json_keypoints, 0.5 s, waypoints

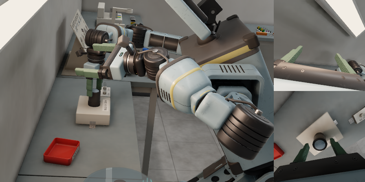R 529 -53 116, 0 0 -100, -31 -95 0, 70. L 501 288 354, 94 -31 -13, -24 -90 36, 110. Camera 336 1323 698, 2 -92 -38, -99 -6 9
{"right": {"points": [528.4, -53.0, 235.7, 542.9, -10.6, 115.6, 514.7, -96.0, 115.7]}, "left": {"points": [388.2, 324.6, 370.2, 485.5, 229.2, 377.8, 517.1, 346.4, 331.1]}}

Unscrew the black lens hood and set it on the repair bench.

{"right": {"points": [527.3, -53.2, 207.2, 541.8, -10.7, 87.2, 513.6, -96.2, 87.3]}, "left": {"points": [388.2, 324.3, 370.1, 485.8, 229.2, 377.8, 517.1, 346.4, 331.1]}}
